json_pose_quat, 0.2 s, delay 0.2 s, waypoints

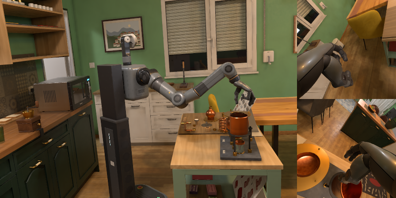R 278 -796 1079, -7 10 -99, 53 -84 -12, 55, tips 17 14 124, 27 86 125, 6 86 125, -13 40 67. L 521 351 1056, 0 0 -100, -100 9 0, 17, tips 17 -23 108, 26 -69 109, 6 -44 75, -13 -40 67. Base. Camera -1166 -1654 1464, 63 75 -20, 75 -65 -8
{"right": {"position": [0.278, -0.796, 1.079], "rotation": [0.059, -0.958, -0.280, 0.019], "gripper": 0.055, "thumb": [0.017, 0.014, 0.124], "index": [0.027, 0.086, 0.125], "middle": [0.006, 0.086, 0.125], "ring": [-0.013, 0.040, 0.067]}, "left": {"position": [0.521, 0.351, 1.056], "rotation": [0.000, 0.676, -0.737, -0.002], "gripper": 0.017, "thumb": [0.017, -0.023, 0.108], "index": [0.026, -0.069, 0.109], "middle": [0.006, -0.044, 0.075], "ring": [-0.013, -0.040, 0.067]}, "base": [0.000, 0.000, 0.000]}

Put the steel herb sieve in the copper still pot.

{"right": {"position": [0.344, -0.723, 1.055], "rotation": [0.058, -0.954, -0.292, 0.016], "gripper": 0.030, "thumb": [0.017, 0.024, 0.124], "index": [0.026, 0.070, 0.125], "middle": [0.006, 0.071, 0.125]}, "left": {"rotation": [0.000, 0.675, -0.738, -0.001], "gripper": 0.018, "middle": [0.006, -0.044, 0.074], "ring": [-0.013, -0.040, 0.066]}, "base": [0.000, 0.000, 0.001]}
